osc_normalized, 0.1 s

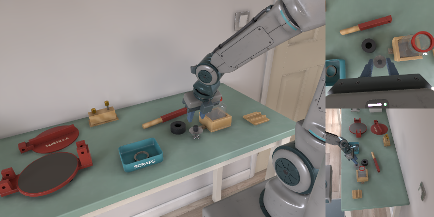R 392 107 88, 43 -2 -90, -4 -100 1, 38. Camera -192 439 494, 83 -30 -48, -38 -92 -8

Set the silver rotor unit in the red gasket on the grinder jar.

[-0.001, 0.000, -0.017, 0.000, 0.000, 0.000, 0.31]
